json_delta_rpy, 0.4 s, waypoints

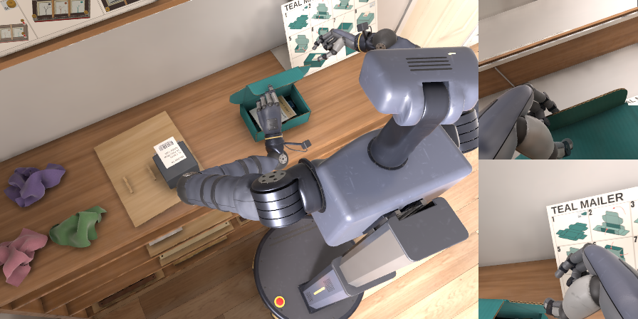R 577 -181 210, 10 76 -64, 99 -13 0, 21, tips 15 22 124, 15 72 125, 6 44 74, -10 40 66, -22 39 60. L 491 38 189, 95 -27 -14, -17 -7 -98, 23, tips 15 -22 124, 15 -76 125, 6 -44 75, -10 -40 66, -22 -39 59. Base. Camera -151 394 1171, 41 -15 -90, -37 -93 -1

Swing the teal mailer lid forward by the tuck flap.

{"right": {"position": {"x": -0.5, "y": 0.6, "z": 0.5}, "grip": 0.21, "thumb": {"thumb_x": -0.1, "thumb_y": 0.1, "thumb_z": 0.0}, "index": {"index_x": -0.6, "index_y": -0.9, "index_z": 0.2}, "middle": {"middle_x": 0.7, "middle_y": -0.2, "middle_z": 0.1}, "ring": {"ring_x": -0.1, "ring_y": 0.1, "ring_z": -0.1}, "little": {"little_x": 0.0, "little_y": 0.2, "little_z": -1.1}}, "left": {"position": {"x": -9.1, "y": 43.8, "z": 7.0}, "rotation": {"roll": -14.3, "pitch": 17.1, "yaw": -2.4}, "grip": 0.20, "thumb": {"thumb_x": 0.1, "thumb_y": -0.1, "thumb_z": 0.0}, "index": {"index_x": 0.5, "index_y": 7.1, "index_z": 0.1}, "middle": {"middle_x": 0.0, "middle_y": 0.0, "middle_z": -0.3}, "little": {"little_x": 0.1, "little_y": -0.1, "little_z": 0.3}}}
